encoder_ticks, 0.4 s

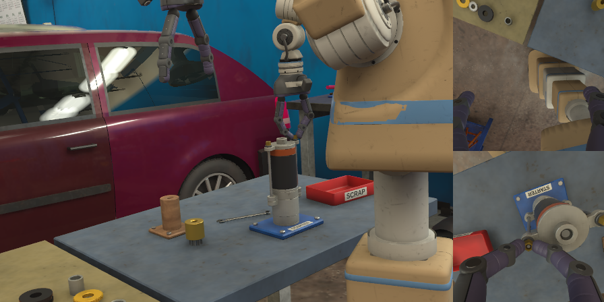R joints 123 38 -116 133 -70 15 138, 294 -254 230, 0 0 -100, 71 70 0, 6, tips 0 -11 146, 0 11 146. L joints 159 28 -122 115 -71 54 -102, 301 240 426, 0 0 -100, 0 -100 0, 126, tips 0 75 146, 0 -74 147. Torso joints 562. Base. Camera -158 1050 470, 43 -88 -19, -90 -43 -7
3445,2484,731,3566,1256,2218,3613,6,0,-11,146,0,11,146,3854,2371,656,3356,1237,2666,891,126,0,75,146,0,-74,147,562,0,0,2048

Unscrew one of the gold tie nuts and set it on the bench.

3450,2487,722,3571,1265,2212,3196,0,0,-2,141,0,-3,140,3852,2372,656,3359,1239,2664,894,126,0,75,146,0,-74,147,563,0,0,2048
